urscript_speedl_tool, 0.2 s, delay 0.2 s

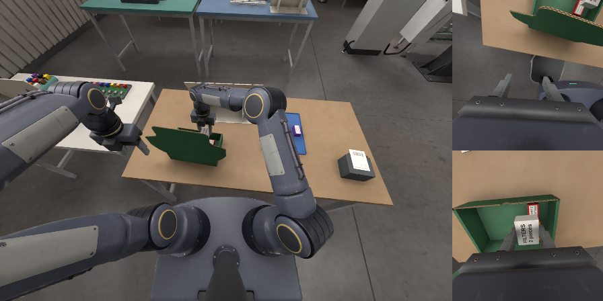R -108 639 481, -2 99 -11, 98 0 -18, 44. L -308 446 251, 0 100 0, 100 0 -1, 65. Base. Head 0 60. Camera 776, 0 87 50, 100 0 0

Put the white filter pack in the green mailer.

speedl(in_tool([-0.003, -0.018, 0.000, 0.00, 0.00, 0.00]), a=5) # right
rq_move(179) # right
speedl(in_tool([0.000, 0.000, 0.000, 0.00, 0.00, 0.00]), a=5) # left
rq_move(105) # left
set_base([0.000, 0.000, 0.00])
set_head([0.00, 0.00])
